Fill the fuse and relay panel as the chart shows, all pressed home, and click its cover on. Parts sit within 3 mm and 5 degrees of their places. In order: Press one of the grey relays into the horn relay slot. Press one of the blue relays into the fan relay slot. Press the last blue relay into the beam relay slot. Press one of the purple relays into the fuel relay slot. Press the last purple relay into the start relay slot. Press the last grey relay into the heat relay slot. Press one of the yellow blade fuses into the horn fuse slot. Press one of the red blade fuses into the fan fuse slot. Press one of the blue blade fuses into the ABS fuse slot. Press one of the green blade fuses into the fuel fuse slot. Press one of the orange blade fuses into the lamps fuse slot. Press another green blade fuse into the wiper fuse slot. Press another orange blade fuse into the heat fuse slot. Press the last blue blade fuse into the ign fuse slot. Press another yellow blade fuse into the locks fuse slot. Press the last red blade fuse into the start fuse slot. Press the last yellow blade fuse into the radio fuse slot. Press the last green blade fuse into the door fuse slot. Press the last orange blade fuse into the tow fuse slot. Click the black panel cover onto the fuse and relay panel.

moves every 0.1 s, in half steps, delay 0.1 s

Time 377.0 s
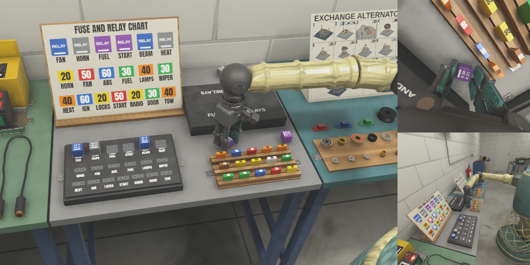C546 R535730460500600500429500430036e654668466

R500502500
R500500500500500500464
hold
hold
hold
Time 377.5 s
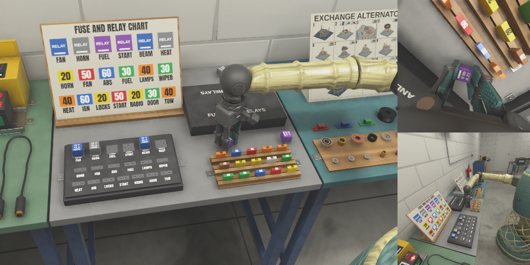C546 R535730460500600500429500430027e655668466

hold
hold
R496474499500506500500e500496500
R492446497500514500500e489486501
R477432494500532500500
R456432492500548500500
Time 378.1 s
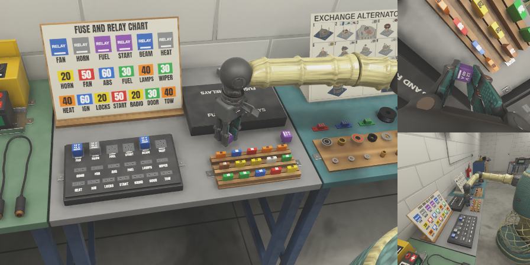C546 R534723460500600500423500436027e654667466

R436448491501558498500
R420458488501562498500
R412472485500562500500
R408484484501562503500e412492498
R408492486501562503500e409496495
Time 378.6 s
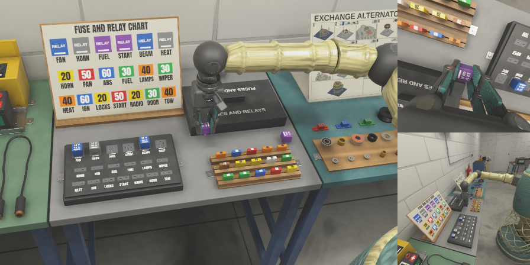C546 R514711457501600499401501486027e636658467

R410498486500562500500e410492491
R408498486500562500500e407494488
R408498486502562501500
R408500486501562503500
R408500486501562503500
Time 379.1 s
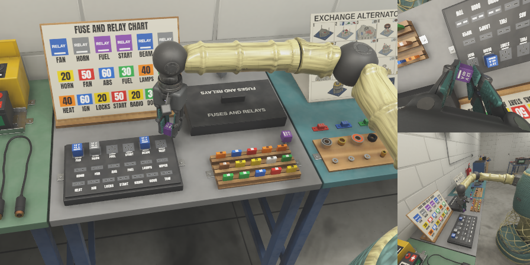C546 R490711453501600499410502543027e611657464

R408500486502562501500
R410502486502562501500
R410508484502562501500e414504467
R410512484501562503500e415510465
R416520486501558503500e419514464
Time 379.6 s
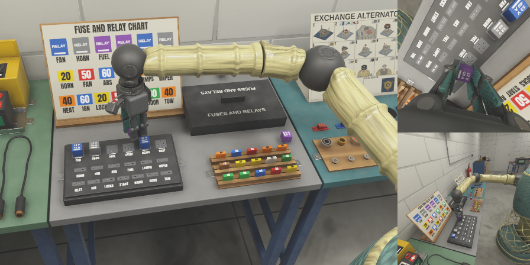C546 R465712449501600499448502586027e587656455

R427526490502552501500
R452534492502536501500
R473534497501518503500
R491522501501506503500
R499508502
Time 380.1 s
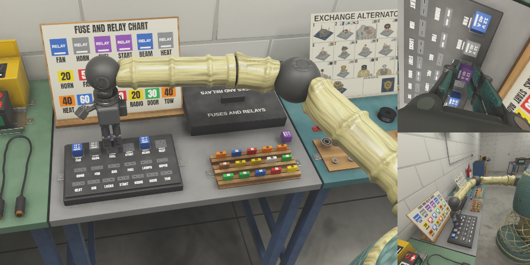C546 R451719447501600500480501598027e571659448

R501500498
hold
hold
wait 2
R502500501
hold
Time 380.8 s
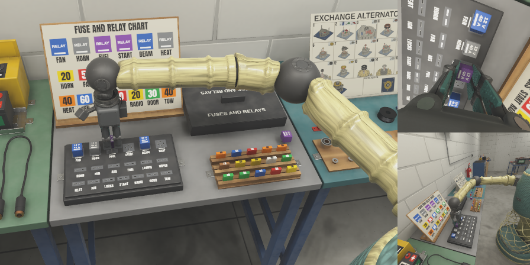C546 R451719446500600500480500598027e571660448

hold
R500498500
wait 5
R501504498
R499508497498500499500
R498510499
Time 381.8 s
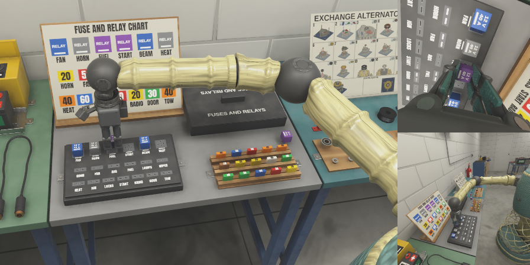C546 R451720446500600500480500598027e571660448

R500512500
R501512498
R501512498
hold
hold
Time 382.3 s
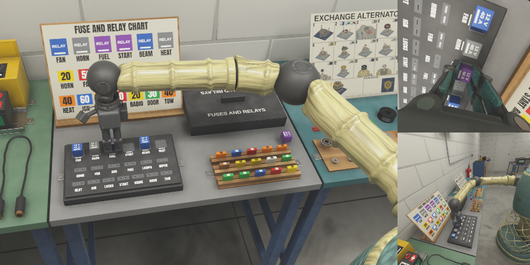C546 R451722447500600499480501598027e571661448

hold
R500518500
R500530500
R500534500
R500540500
R500542500
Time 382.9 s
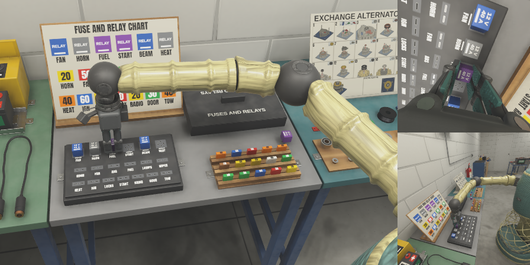C546 R451723447499600499480500598027e571662448

hold
R500526500
R500508500
R500502500
R500496500
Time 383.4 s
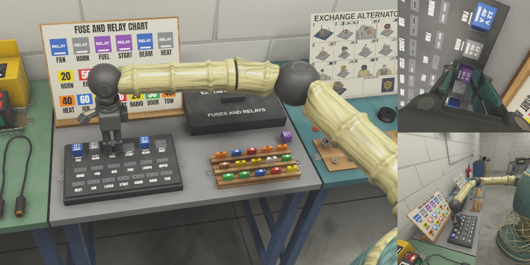C546 R451724447500600499480501598027e571662448

hold
hold
R500496500500500500510
R500496500500500500509
hold
hold
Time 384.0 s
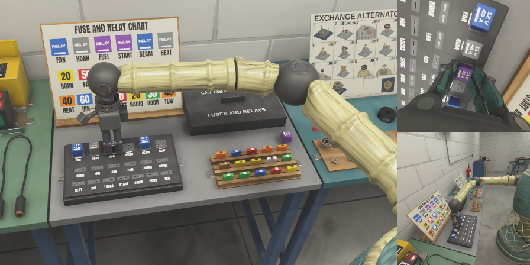C546 R451724447500600499480501598036e571662448

R501488498
R503466499
R520452503500506500500
R552456509500518500500
R586470514500530500505
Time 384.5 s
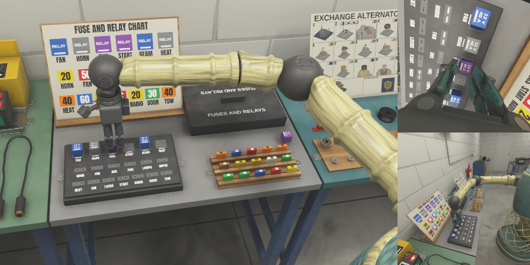C546 R454717447500600499483501599036e573659449

R612484519500538500500e608490549
R625490519498542499500e619496549
R629496518499546497500e623496542
R629500518499546497500
R630502521499546497500
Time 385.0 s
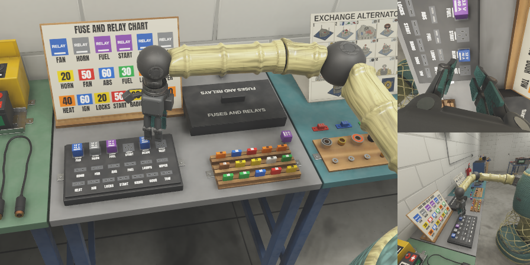C546 R485713452500600500520500598041e601655461

R634500522498546499500
R633498520498546499500e630500514
R631500519499546497500e628504507
R630502521499546497500e625502500
R630502521499546497500e631506494
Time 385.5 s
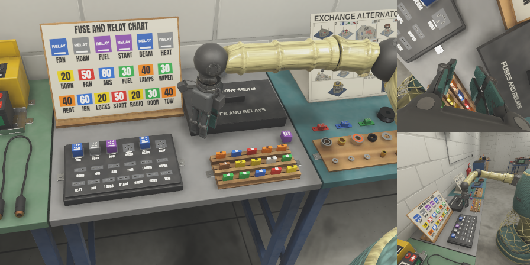C546 R520713458500600500559500581041e636654466

R633500520499546497500
R631500519501546498500
R631500519501546498500
R631502519498546499500e623512466
R630506521498546499500e623520459
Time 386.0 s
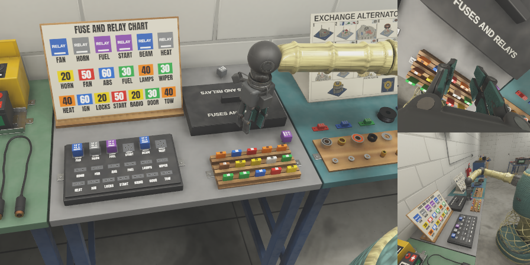C546 R555713464500600500587500550041e671655462

R620512519499542497500e609522459
R604518516501538498500
R576526511501528498500
R549532506499518497500
R524528504
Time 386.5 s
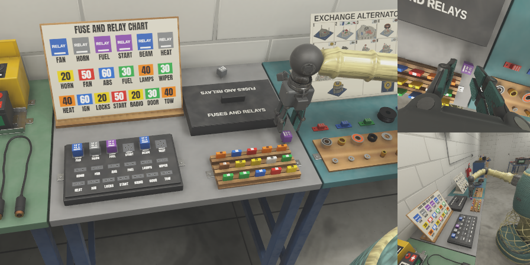C546 R582718468500600500598500519041e699660452

R508514501501502498500
hold
hold
hold
hold
hold
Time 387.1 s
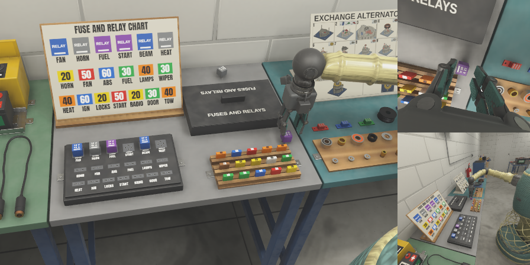C546 R584721469501600500599499516041e702661451

R496500499
hold
hold
hold
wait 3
R499514497500500500495
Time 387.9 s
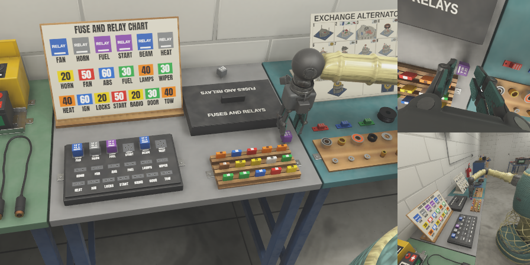C546 R583721469501600500599499516041e702661451

R497530495
R497538495
R499534497
R501522498
R499512497
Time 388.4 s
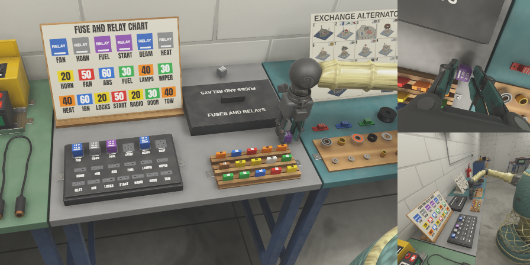C546 R583729468501600500599499516036e701663451

R498506499
hold
hold
R501498498500500500464
hold
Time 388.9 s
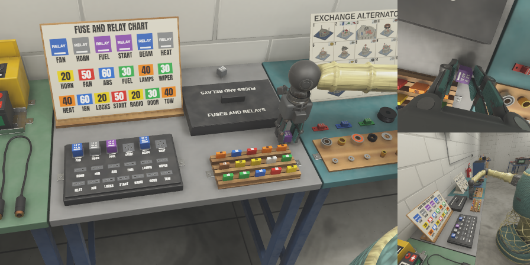C546 R583730468501600500599499516036e701663451

hold
hold
hold
hold
R498470499
R494442498500498500500e500490500
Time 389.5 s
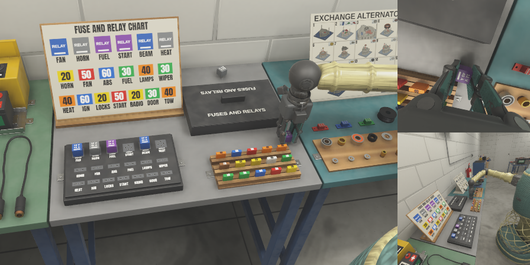C546 R583729468501600499599499516027e701663451

R480424495500486500500
R460426493500474500500
R429440491500466500500
R403458486500460500500
R384480482501456498500e392482544
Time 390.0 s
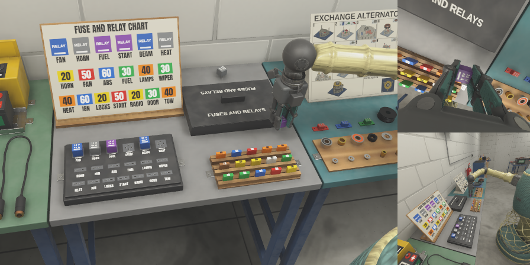C546 R572712466500600500593500536027e694658455

R374492481500454500500e380488542
R370500479500454500500e376490536
R372500480499454502500e377490528
R374500481501454503500e381494521
R372498480501454503500e377496515
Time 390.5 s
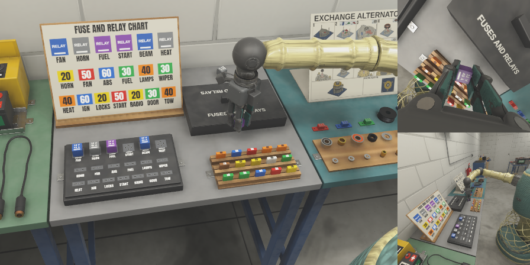C546 R539710461501600499570500572027e661654464

R372500480501454503500e377498509
R369500481501454503500e370502503
R371500482501454503500
R373500482502454501500
R374500481502454501500
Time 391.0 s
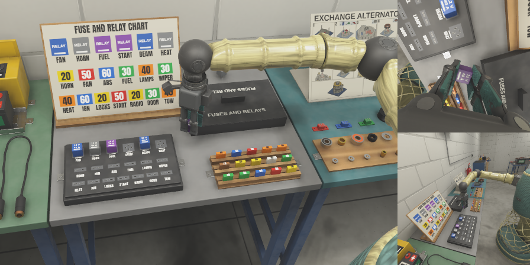C546 R504710456501600499533500594027e627653466

R372500480501452503500
R373504482501454503500e381510470
R379506484501456503500e381516466
R395516486501462503500
R415526488501468503500
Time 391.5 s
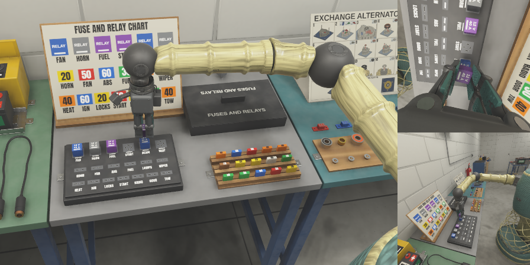C546 R471711450501600499491501600027e593654458

R451538494501482503500
R481540500
R499526504
R502508501500500500500
R500500500
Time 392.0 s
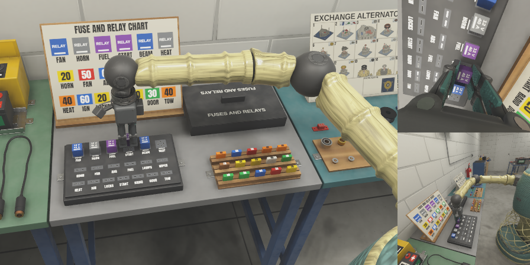C546 R462719449500600500480500598027e581659453

hold
hold
R502500501
hold
R504500501
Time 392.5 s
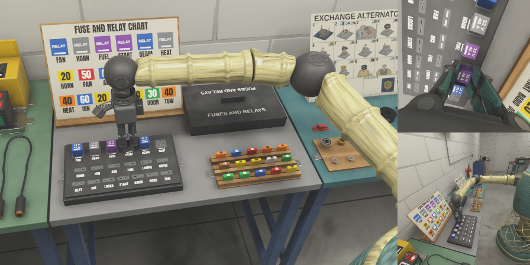C546 R462719449501600500480501598027e581659453

hold
hold
hold
R499502497
R499506497498500499500
R501510498
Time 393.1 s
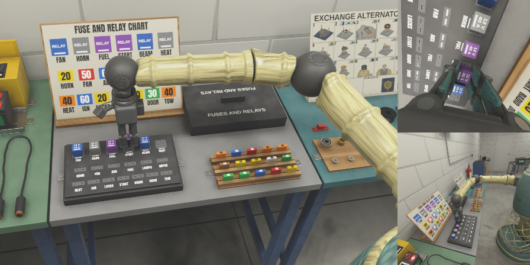C546 R462720449501600499480501598027e582659454

R500512500
R500512500
R500512500
hold
hold
